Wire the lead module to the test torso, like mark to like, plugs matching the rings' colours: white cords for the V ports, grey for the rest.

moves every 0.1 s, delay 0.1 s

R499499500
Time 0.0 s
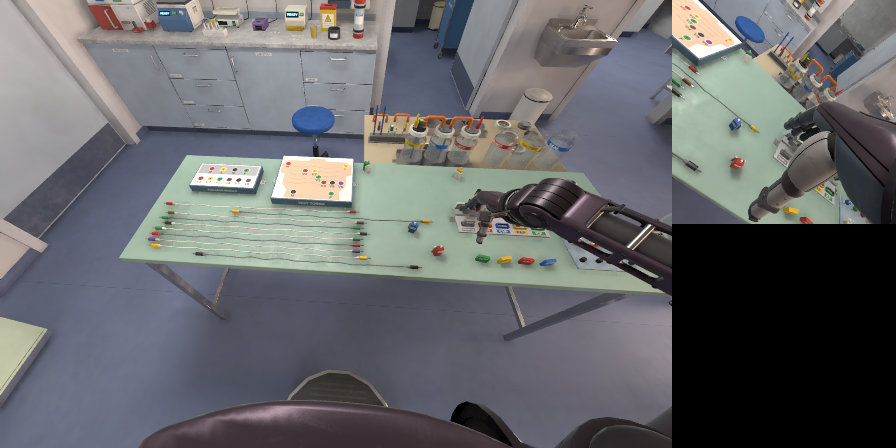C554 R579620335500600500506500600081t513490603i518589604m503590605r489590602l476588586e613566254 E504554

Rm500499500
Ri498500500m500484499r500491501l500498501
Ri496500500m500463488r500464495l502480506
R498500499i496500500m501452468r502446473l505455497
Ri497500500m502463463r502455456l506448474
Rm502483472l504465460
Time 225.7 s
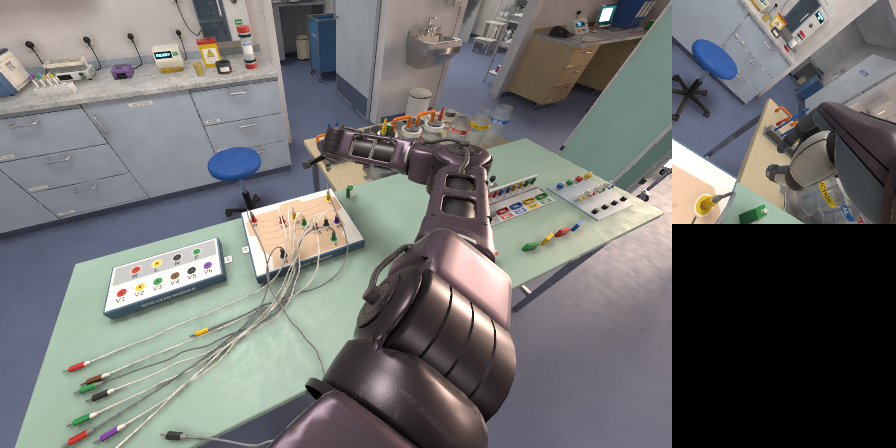C548 R491614410506595531463473589008t512525604i513554605m505537562r492534555l482533550e550566334 E444548

R505508486516456476500
R510511478514455477500e515474493
R517514471512455478500e515474490
R525515464510454479500
R532516456507456481500e515475487
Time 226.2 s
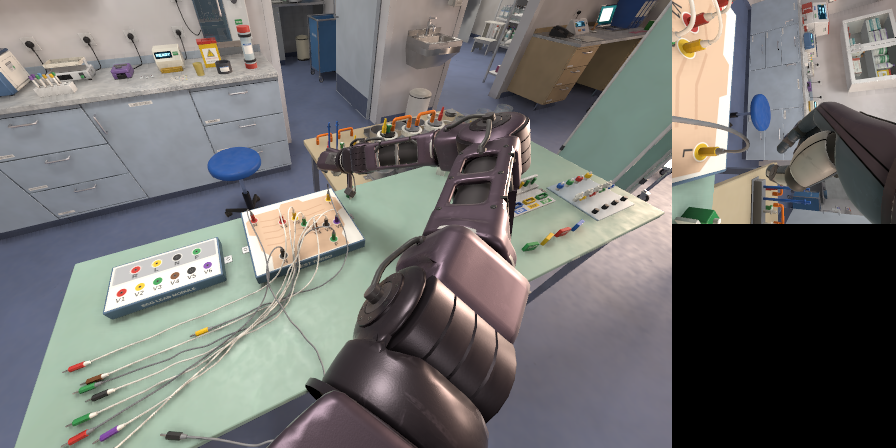C548 R496618403505578563404487523008t512525604i513554605m505537562r492534555l482533550e558552330 E444548

R538514449505457485500e514472485
R542511445503459489500
R543506443501462493500
R542501442499467497500
R541496443497471500500
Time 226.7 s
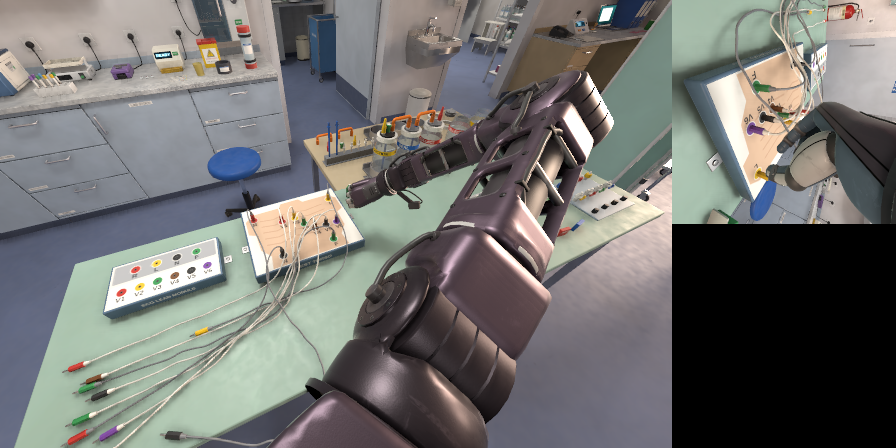C548 R515624376473573563415513449008t512525604i513554605m505537562r492534555l482533550e565538322 E444548

R537491445496475503500
R531488451496480505500
R526487457496484505500
R520488464496488505500e502490492
R514490473497491505500e501493495
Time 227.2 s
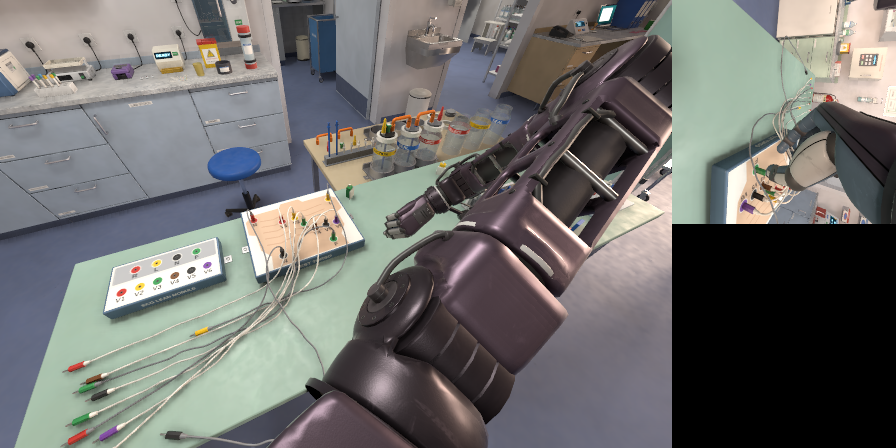C548 R534619348446573542444506417008t512525604i513554605m505537562r492534555l482533550e571529313 E444548

R508492482498494504500e501497497
R503496491
R500499497
R499500499
hold
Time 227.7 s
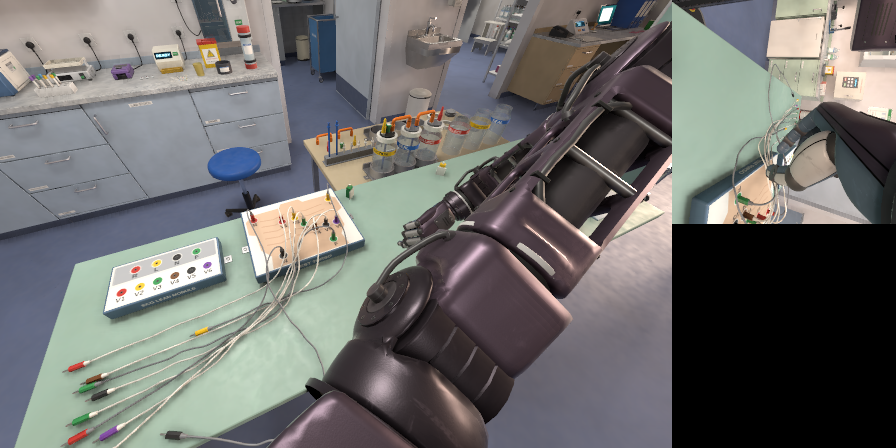C548 R538616339438571534452500412008t512525604i513554605m505537562r492534555l482533550e571526311 E444548

hold
hold
hold
R498500500
hold
R498500500
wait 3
B500500503
B501501511
B502503522
B502505531
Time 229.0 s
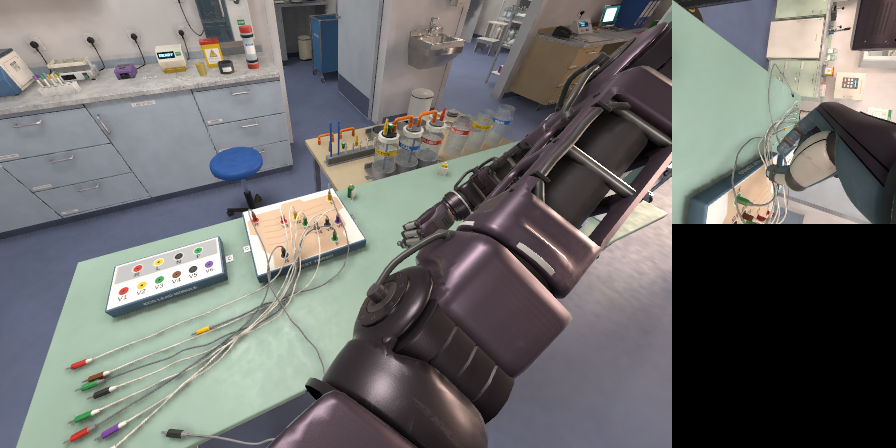C548 R538616339438571534452500412008t512525604i513554605m505537562r492534555l482533550e571527311 E444548

R497499500500500500500 B502506541
B503507549
B504508556
B504508564
B504509570
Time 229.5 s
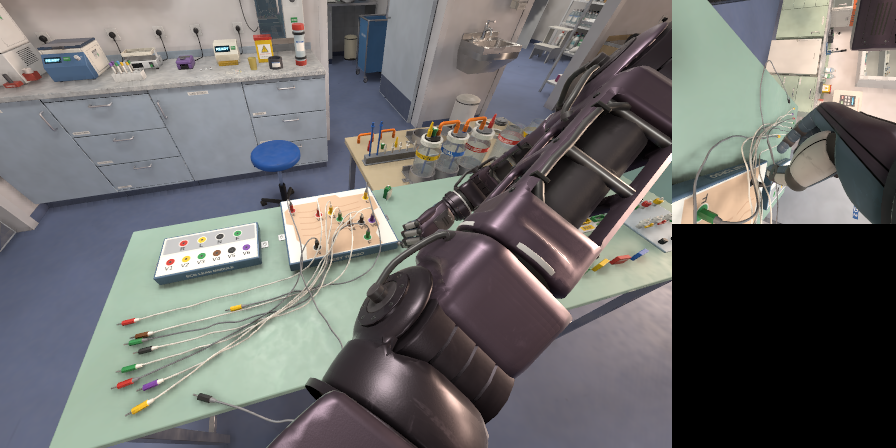C548 R538616339438571534452500412008t512525604i513554605m505537562r492534555l482533550e571527311 E444548

B505510573
B505511577
B505511578
B505511578
B505510577
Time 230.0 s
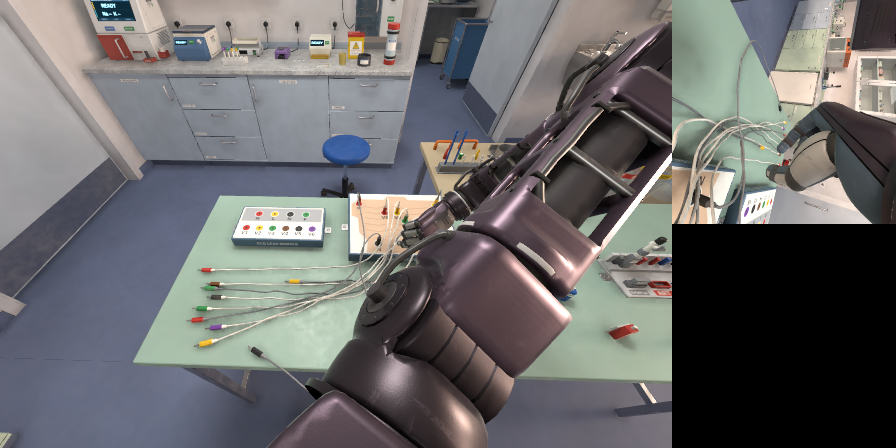C548 R538616339438571534452500412008t512525604i513554605m505537562r492534555l482533550e571527311 E444548

B504510576
B504510572
B504510567
B504508561
B504507554
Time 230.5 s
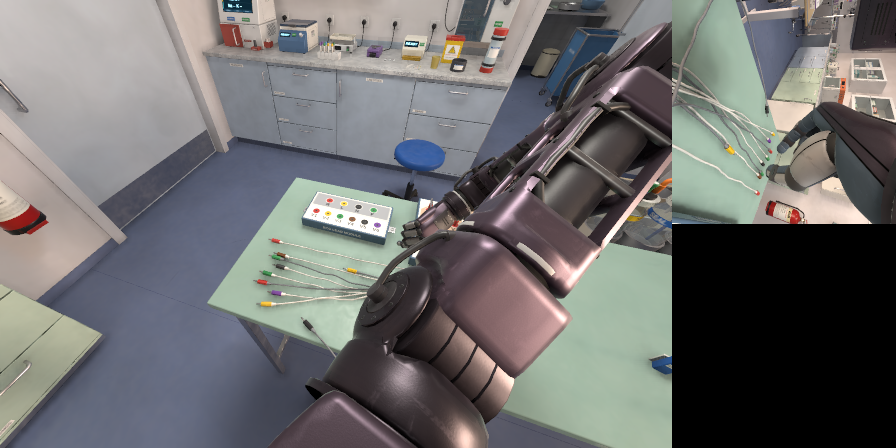C548 R538616339438571534452500412008t512525604i513554605m505537562r492534555l482533550e571527311 E444548

B503506546
B502505537
B502504528
B501503518
B500501508
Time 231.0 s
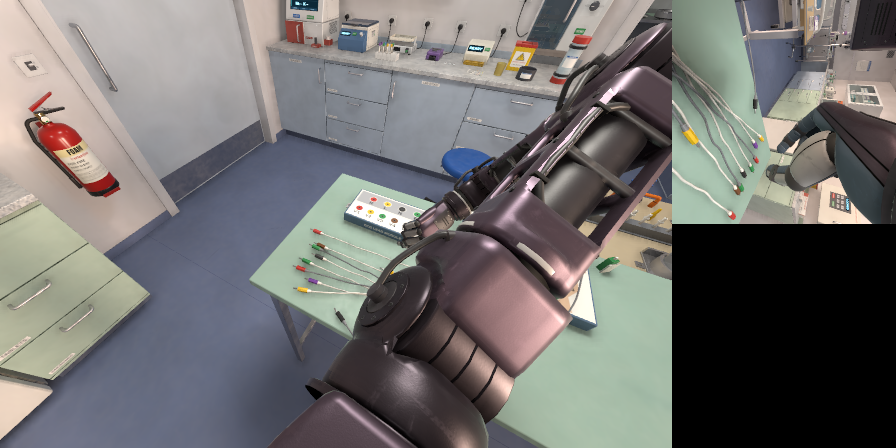C548 R538616339438571534452500412008t512525604i513554605m505537562r492534555l482533550e571527311 E444548

hold
hold
hold
hold
hold
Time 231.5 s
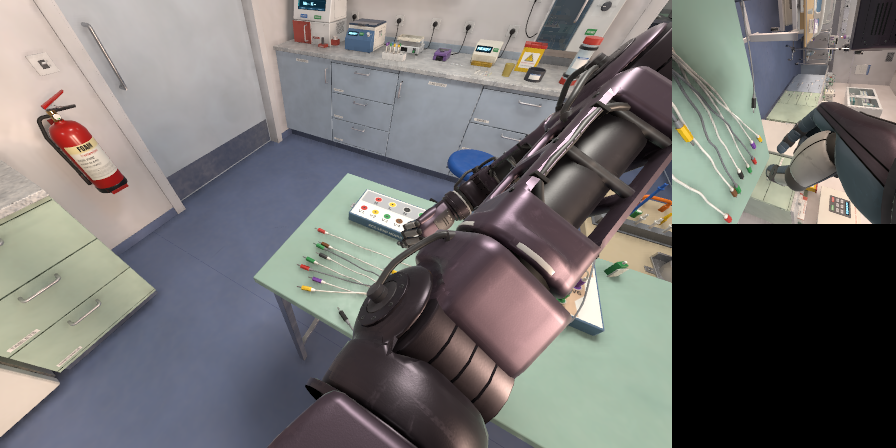C548 R538616339438571534452500412008t512525604i513554605m505537562r492534555l482533550e571527311 E444548

R499504499e500505501
R499512500e500513501
R499518500e500520501
R499519500e500521500
R499516499e500518500
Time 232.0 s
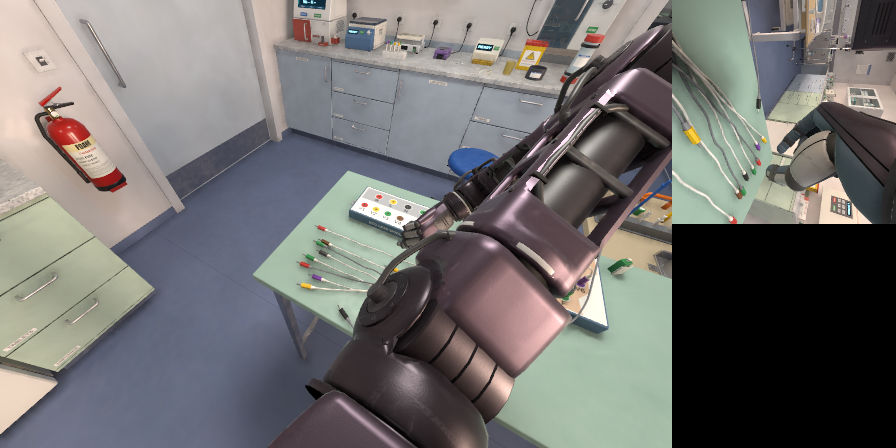C548 R538616339438571534452500412008t512525604i513554605m505537562r492534555l482533550e571527311 E444548

R498508499
hold
hold
hold
R499500500
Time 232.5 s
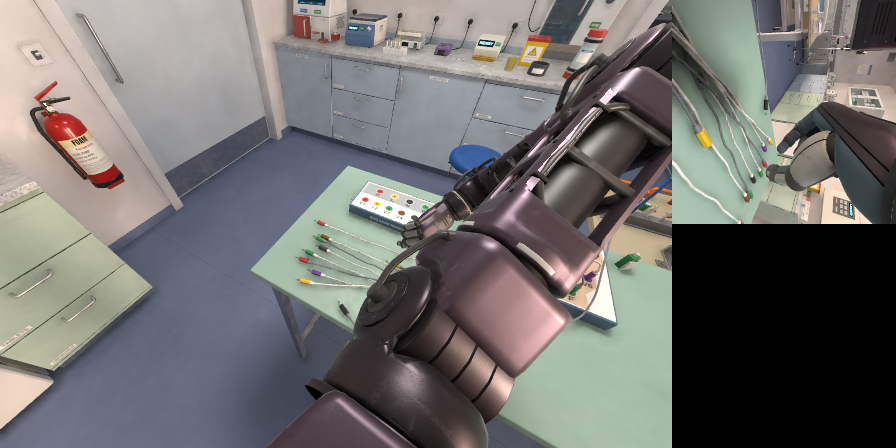C548 R538616339438571534452500412008t512525604i513554605m505537562r492534555l482533550e571527311 E444548

hold
R499508499
R500518498
R500526497
R500531497
R500529497
